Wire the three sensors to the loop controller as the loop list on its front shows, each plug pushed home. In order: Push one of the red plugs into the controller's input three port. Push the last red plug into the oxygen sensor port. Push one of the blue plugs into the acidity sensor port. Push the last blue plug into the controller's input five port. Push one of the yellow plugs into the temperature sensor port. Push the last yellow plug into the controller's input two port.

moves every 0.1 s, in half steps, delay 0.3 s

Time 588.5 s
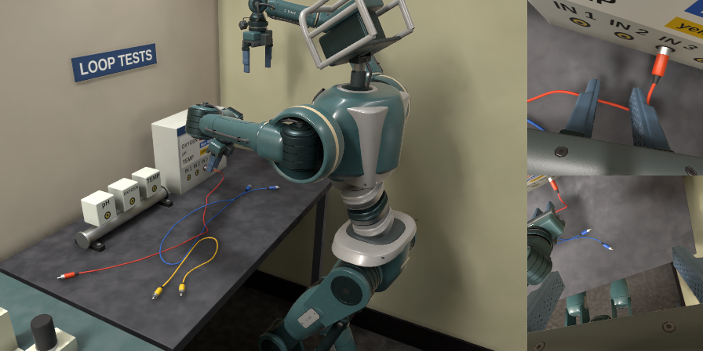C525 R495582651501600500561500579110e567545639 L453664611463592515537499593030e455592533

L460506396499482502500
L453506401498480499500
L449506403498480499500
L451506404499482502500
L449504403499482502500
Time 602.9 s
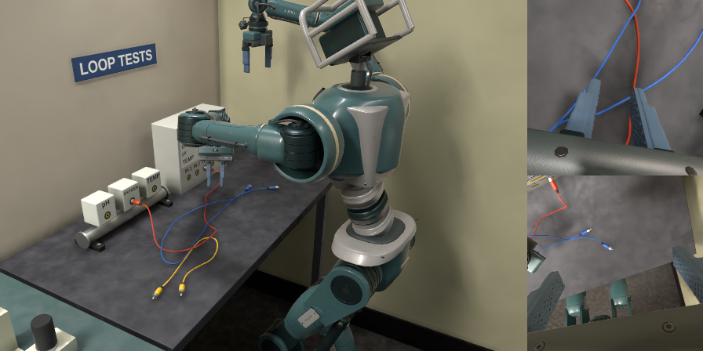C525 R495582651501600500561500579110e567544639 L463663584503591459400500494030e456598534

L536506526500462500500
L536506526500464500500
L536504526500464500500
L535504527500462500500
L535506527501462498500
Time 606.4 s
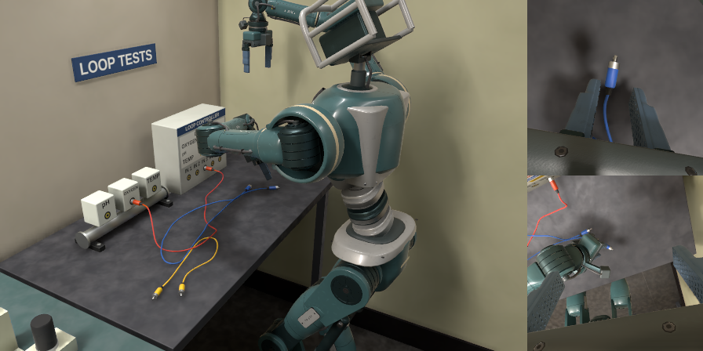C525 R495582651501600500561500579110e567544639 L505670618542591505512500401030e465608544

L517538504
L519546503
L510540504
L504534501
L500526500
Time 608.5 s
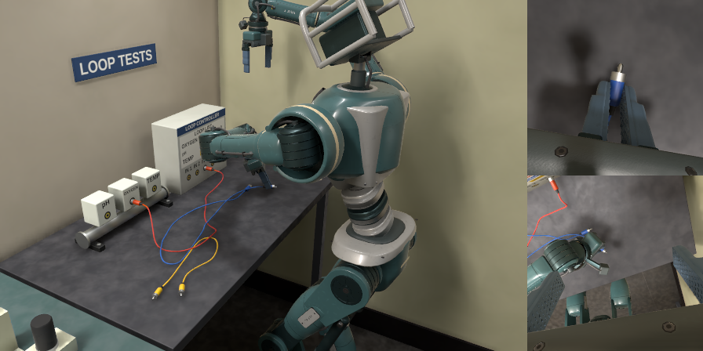C525 R495582651501600500561500579110e567544639 L503678613542591497492500400012e466612543

L466494460500540500500
L465494461499538502500
L465494461499538502500
L465494461500538500500
L465494461500538500500
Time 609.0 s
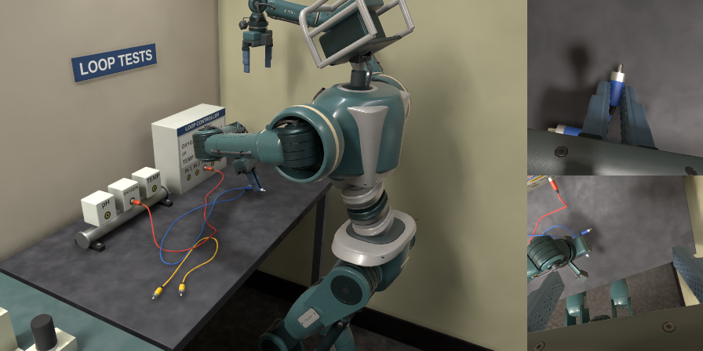C525 R495582651501600500561500579110e567544639 L494676602538591482457500410012e462610540

L463494463500540500500
L463494463500540500500
L463494463500538500500
L463494463499538502500
L463494463499538502500
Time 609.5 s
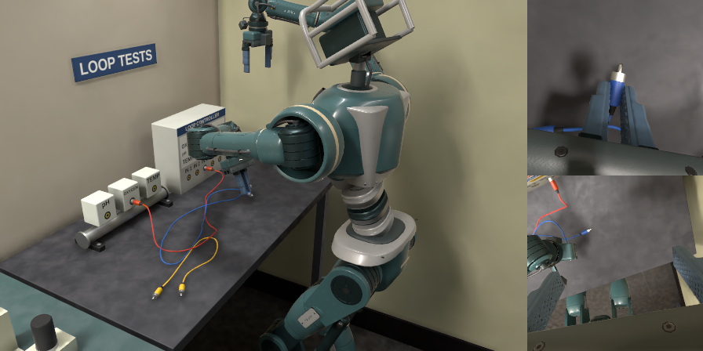C525 R495582651501600500561500579110e567544639 L484674592529591470427501432012e459607536

L463494463500538500500
L463494463500538500500
L463494463500538500500
L462494464500540500500
L464494466500540500500
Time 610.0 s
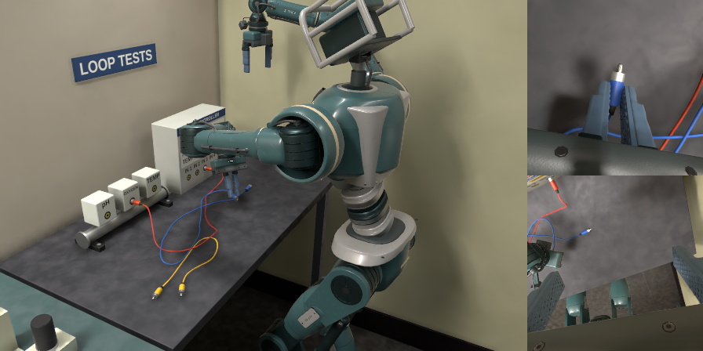C525 R495582651501600500561500579110e567544639 L474673582516591461408500462012e455604531

L464494466500538500500
L462494464500538500500
L462492464500538500500
L464492466500538500500
L464494466500538500500
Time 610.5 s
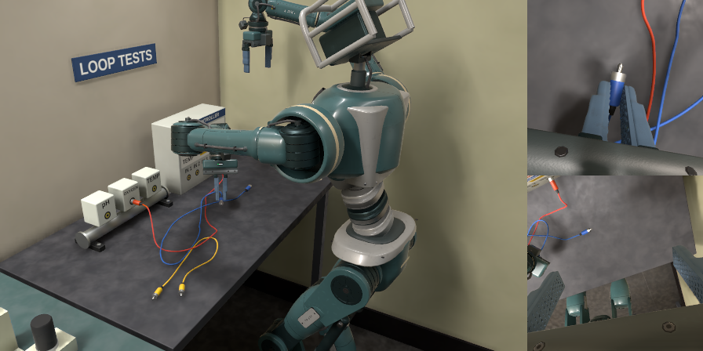C525 R495582651501600500561500579110e567544639 L464671572501591459400500498012e450600524

L462494467500538500500
L464494466499538502500
L464494466500538500500
L464494469500538500500
L464494469500538500500
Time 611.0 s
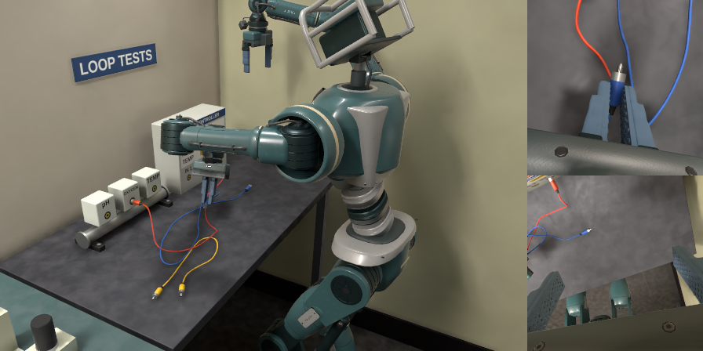C525 R495582651501600500561500579110e567544639 L454669563486591461406500534012e446596515

L464492469500538500500
L464492469500538500500
L464494466500538500500
L464494469500538500500
L464494469500538500500
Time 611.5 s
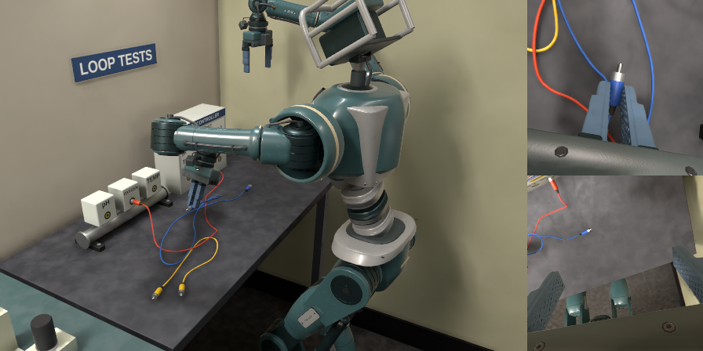C525 R495582651501600500561500579110e567544639 L444667554473591469424500565012e443592503

L464494469500538500500
L467494468500538500500e501482440
L467494468500538500500
L465492470500538500500
L465492470500538500500
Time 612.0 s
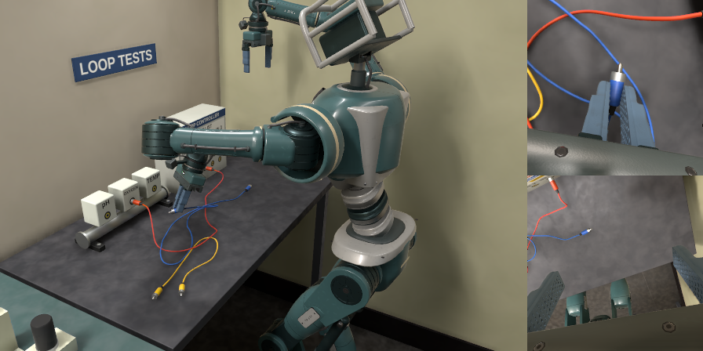C525 R495582651501600500561500579110e567544639 L434666545464591481452500588012e443588487

L465494470500538500500
L465494470500540500500
L467494468500540500500
L467494468500538500500
L465492470500538500500
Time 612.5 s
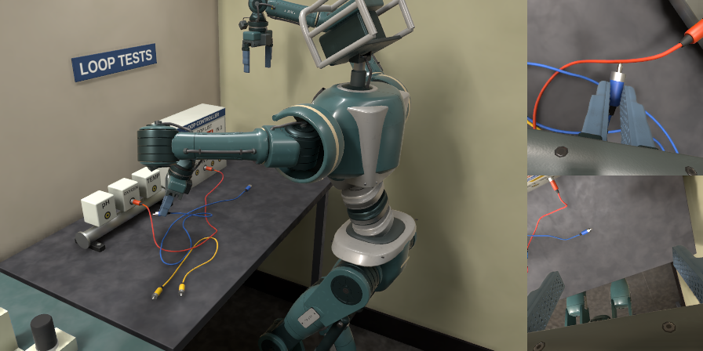C525 R495582651501600500561500579110e567544639 L425664537460591495487500599012e446586470

L465494470500538500500
L465494470497538500500
L463494473497538500500
L457498476500538500500
L453500481500536500500
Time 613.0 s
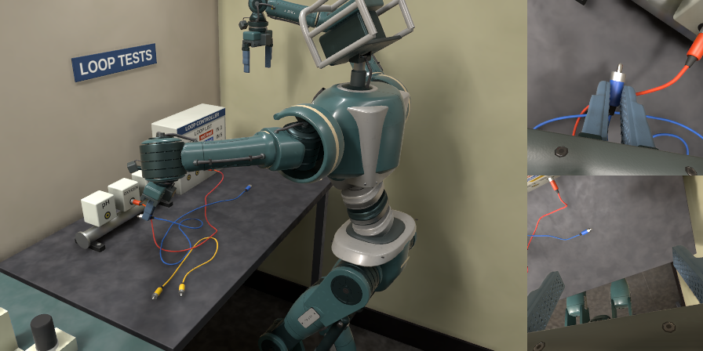C525 R495582651501600500561500579110e567544639 L415662529461591509523500597012e452587455

L450504496500524500500
L454506513500512500500
L473506513e489494519
Le496492507
hold
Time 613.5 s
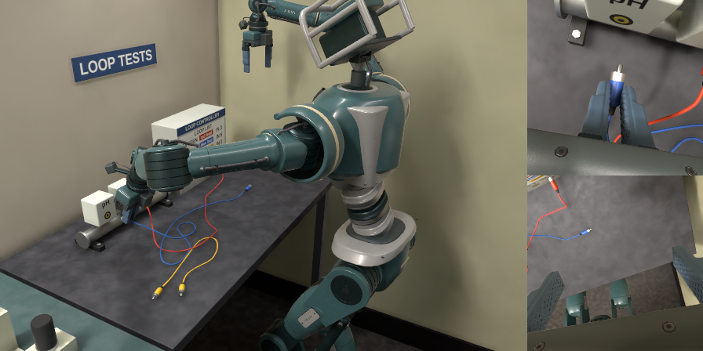C525 R495582651501600500561500579110e567544639 L403663526465592519547500588012e453588452

hold
L486498498500502500500
L473494498500504500500
L473496500
L480498504
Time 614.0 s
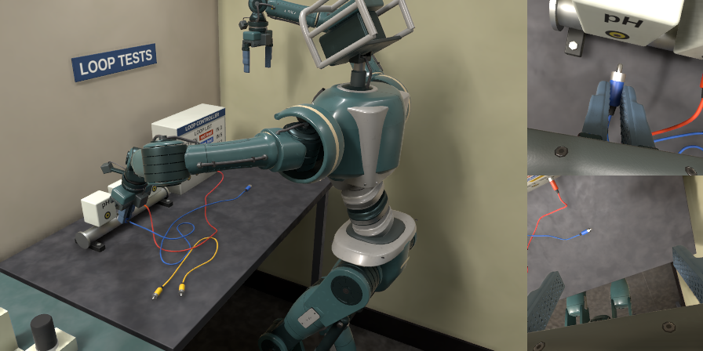C525 R495582651501600500561500579110e567544639 L401663526465591519548500588012e452587453

L486498504
L492500503
hold
hold
hold
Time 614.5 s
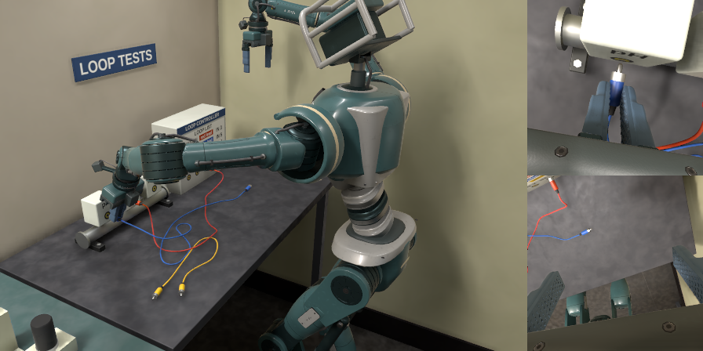C525 R495582651501600500561500579110e567544639 L396662527465592520549500587012e451587456

L499498502
L497498503
L496500505
L493500505500500503500
L489500506
L485500508
L481498510503500503500
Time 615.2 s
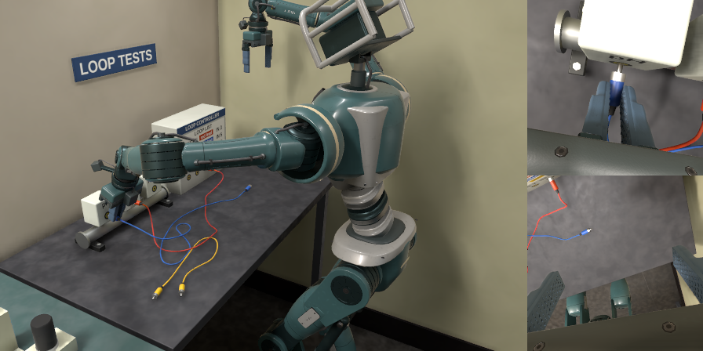C525 R495582651501600500561500579110e567544639 L395662528465592520549500587012e451587457

L478498513503500505500
L474498515505500507500
L470496516506502508500
L465496520505502510500
L465494520506500511500
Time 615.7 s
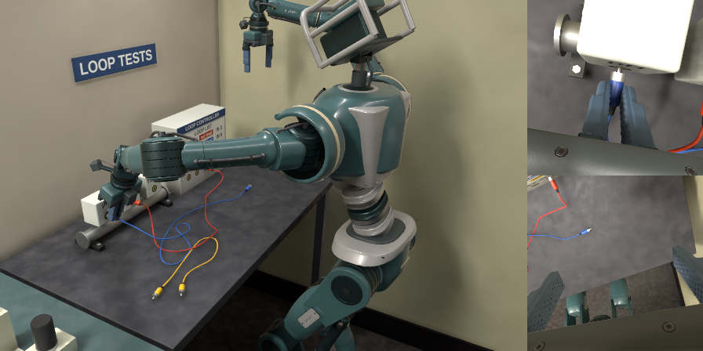C525 R495581650501600500561500579110e567544639 L394662528465592519548500587012e450587458

L466494518506500511500
hold
hold
L475496513505502510500
L485498508503502505500
L495498503503502503500
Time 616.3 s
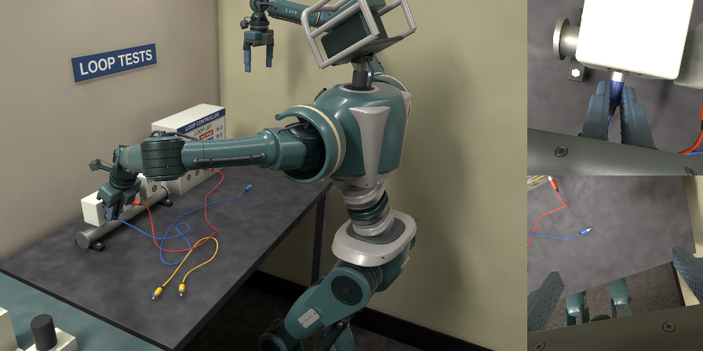C525 R496581650500600500561500579110e567544639 L393662529465591519549500587012e450587459

L503500500502502501500
L504500501
L504500501
hold
hold
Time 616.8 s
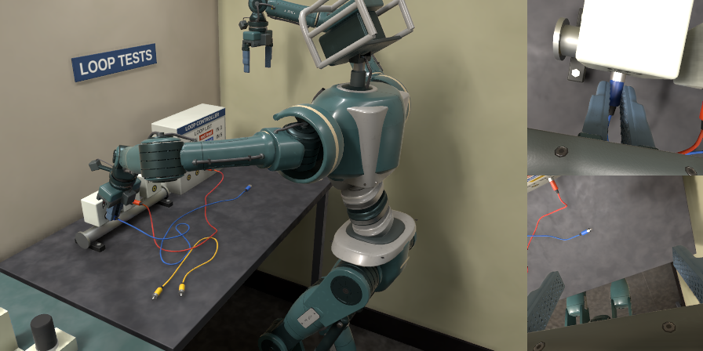C525 R495582651501600500561500579110e567544639 L393662529464591520549500587012e450587458

L504500498500500500518
hold
hold
hold
R497506497499502502460 L504490498
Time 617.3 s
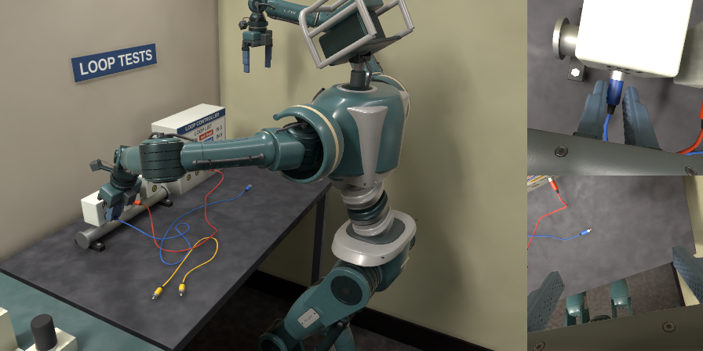C525 R495582651501600500561500579110e567544639 L394662528464591520549500587026e450587457

R497518492500508503460 L514472493
R498528487502512504460 L531462482
R496530486502514504460e513498503 L555466471
R494538482503518505460e511498502 L566476464
R491554477506524505460e512500505 L570488462
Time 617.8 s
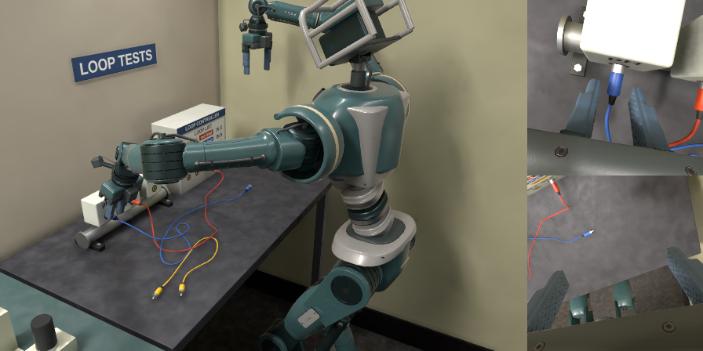C525 R494585649499600500565500576091e568545640 L398657526464591520549500587030e453586453

R490568472506528505460e508504507 L561496466
R489576470508532507466e503502503 L548498473
R489580467509536508500e494502498 L530500484
R488582465509536508500
R489582467509536505500e476514503
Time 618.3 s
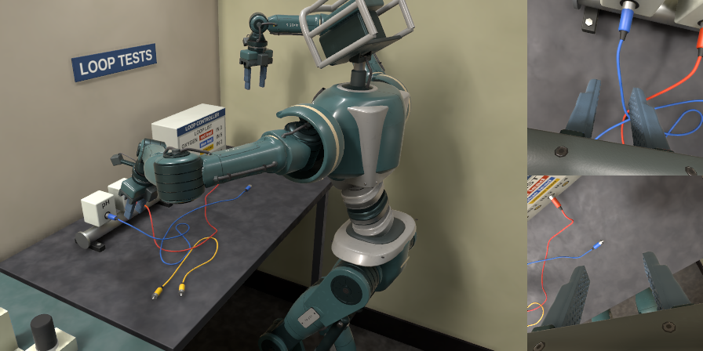C525 R492601643495600507581500559046e570545641 L414654517464591520549500587030e463590439

R489580467509536505500e467516501
R489580467509536505500e460512492
R492580467510536504500e453522493
R492580467511536502500e445526490
R492580467511536502500e439524482
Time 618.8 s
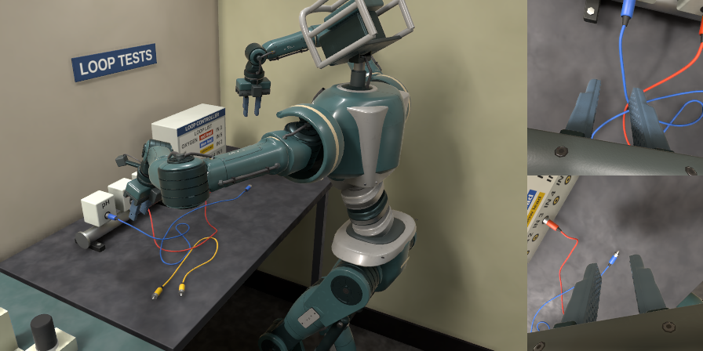C525 R489623634494598518596501529030e563548640 L416654517464591520549500587030e464590438

R492582467511536502500e437536485
R492580467510536501500e435542481
R492580467511536499500
R492580467511536499500e434548469
R493574468510534498500e443562480
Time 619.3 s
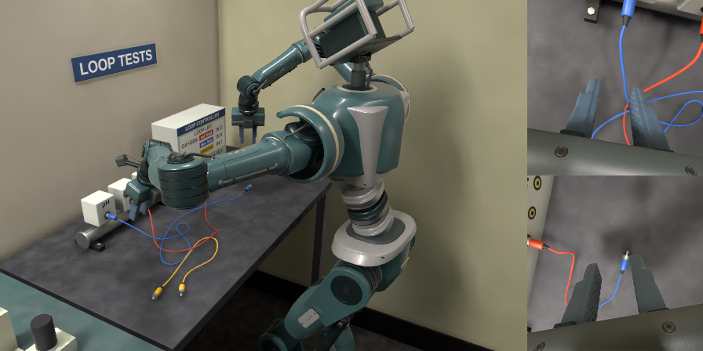C525 R486645624501595530600500496030e546557636 L415654517464591520549500587030e464590438

R495564472507530498500
R497550479507522498500
R497532485506514500500
R498522490503510500500
R498518493503508500500
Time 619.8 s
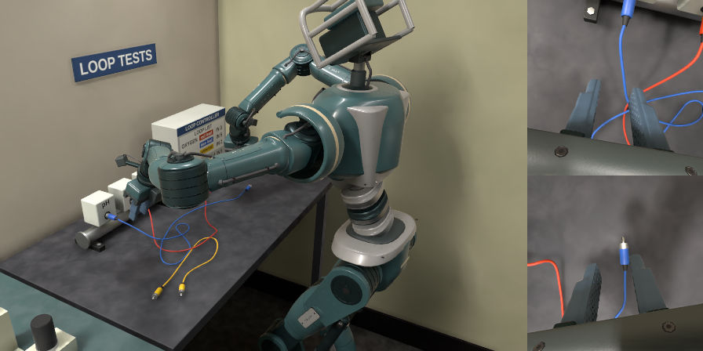C525 R485663616512592537595500468030e531570629 L415654517464591520549500587030e464590438

R499518492501508498500
R498520490501508498500
R498516493501506498500
R500506497
hold
